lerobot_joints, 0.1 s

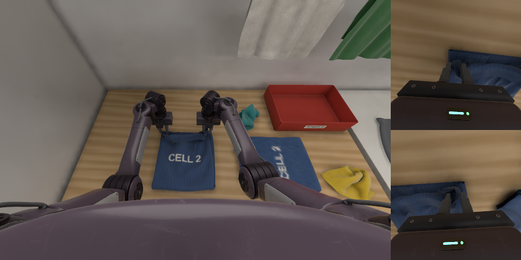R joints 29 -8 -8 59 -44 -93 -124, 543 -60 61, -7 0 -100, 0 -100 0, 24. L joints 22 -3 -1 70 -25 -97 27, 543 165 61, -8 0 -100, 0 -100 0, 24. Torso joints 865. Base. Head 0 58. Camera 126 1 741, 53 0 -85, 0 -100 0
{"right_j1.pos": 29.1, "right_j2.pos": -8.3, "right_j3.pos": -8.4, "right_j4.pos": 58.8, "right_j5.pos": -44.3, "right_j6.pos": -93.4, "right_j7.pos": -124.1, "right_grip.pos": 21, "left_j1.pos": 22.1, "left_j2.pos": -3.4, "left_j3.pos": -0.6, "left_j4.pos": 70.1, "left_j5.pos": -24.8, "left_j6.pos": -97.0, "left_j7.pos": 26.9, "left_grip.pos": 21, "t1.pos": 865.0, "forward.pos": 0.0, "left.pos": 0.0, "turn_left.pos": 0.0, "pan.pos": 0.1, "tilt.pos": 58.1}

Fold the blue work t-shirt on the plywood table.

{"right_j1.pos": 24.0, "right_j2.pos": -6.9, "right_j3.pos": -11.3, "right_j4.pos": 67.1, "right_j5.pos": -45.5, "right_j6.pos": -92.4, "right_j7.pos": -121.3, "right_grip.pos": 21, "left_j1.pos": 16.7, "left_j2.pos": -2.8, "left_j3.pos": -2.4, "left_j4.pos": 78.1, "left_j5.pos": -25.2, "left_j6.pos": -95.0, "left_j7.pos": 28.4, "left_grip.pos": 21, "t1.pos": 865.0, "forward.pos": -0.2, "left.pos": 0.0, "turn_left.pos": 0.0, "pan.pos": 0.1, "tilt.pos": 58.1}
